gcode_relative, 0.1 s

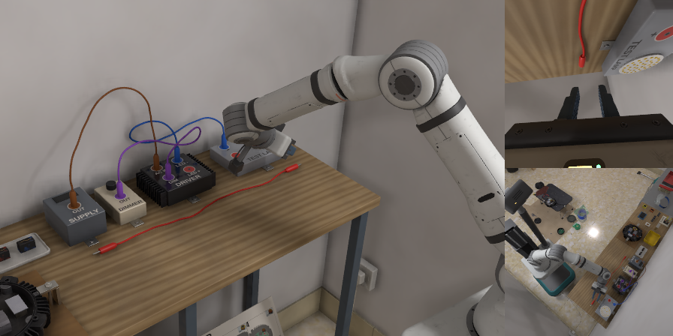R 645 125 81, 31 -73 -61, 95 30 11, 30. Camera -402 916 850, 70 -47 -54, -54 -84 4

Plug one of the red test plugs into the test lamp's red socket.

G91 G1 X0.9 Y-3.9 Z-8.5 A-0.3 B0.4 C-0.1 S29.8
